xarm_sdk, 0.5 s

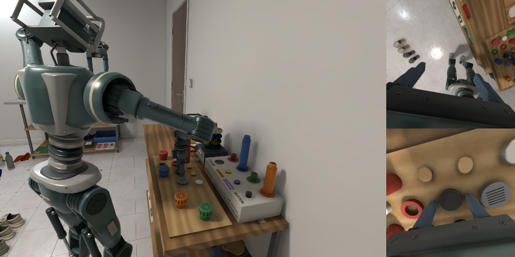R 378 -303 26, 1 0 -100, -73 -68 -1, 67. L 353 221 504, 0 0 -100, 0 -100 0, 110. Base. Camera -439 -755 583, 86 40 -32, 44 -90 5
right.set_servo_cartesian([378.1, -303.1, 26.3, -179.7, -0.1, -46.9])
right.set_gripper_position(517)
left.set_servo_cartesian([353.1, 220.9, 503.8, 179.9, 0.0, 0.0])
left.set_gripper_position(850)
base.move(0.0, 0.0, 0.0)

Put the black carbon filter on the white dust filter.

right.set_servo_cartesian([378.1, -303.2, 27.2, -179.7, -0.1, -47.3])
right.set_gripper_position(301)
left.set_servo_cartesian([353.0, 220.7, 503.8, 179.9, 0.0, 0.0])
